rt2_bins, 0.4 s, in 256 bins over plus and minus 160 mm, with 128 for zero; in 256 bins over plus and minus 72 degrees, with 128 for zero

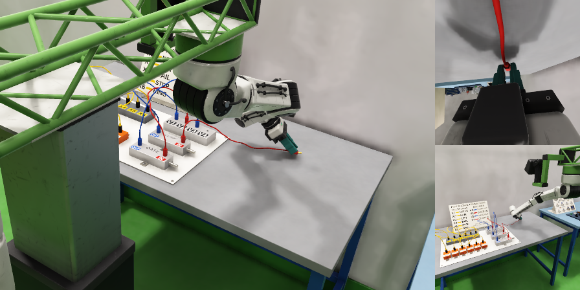R 974 -21 886, 25 -64 -72, 93 37 0, 15. Base. Camera -507 -482 1813, 75 39 -53, 51 -86 8

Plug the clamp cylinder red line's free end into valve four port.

0 118 175 153 156 138 128 255 128 128 128
